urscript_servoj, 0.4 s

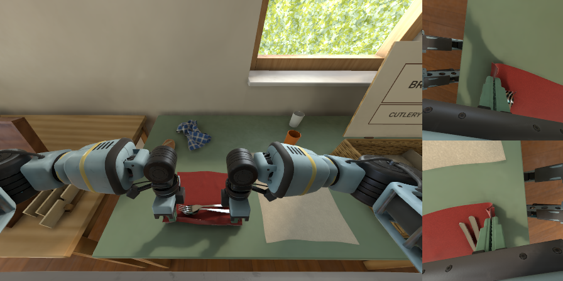R joints 94 27 -87 116 85 -93 -1, 333 -73 42, -26 0 -97, -97 0 26, 2. L joints 100 36 -92 120 89 -88 -5, 335 121 48, -27 0 -96, 96 1 -27, 2. Torso joints 420. Base. Head 0 45. Camera 188 0 530, 71 0 -70, 0 -100 0
servoj([1.6378, 0.4781, -1.5168, 2.0304, 1.4832, -1.6206, -0.0224]) # right
rq_move(251) # right
servoj([1.7401, 0.6271, -1.6095, 2.0954, 1.5575, -1.5412, -0.0956]) # left
rq_move(251) # left
set_torso([0.420])
set_base([0.000, 0.000, 0.0000])
set_head([0.0016, 0.7817])

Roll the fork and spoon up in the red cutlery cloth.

servoj([1.6317, 0.4433, -1.4834, 1.8419, 1.6265, -1.6652, -0.1683]) # right
rq_move(253) # right
servoj([1.7339, 0.5917, -1.5815, 1.9297, 1.7027, -1.5955, -0.2260]) # left
rq_move(255) # left
set_head([0.0016, 0.7836])
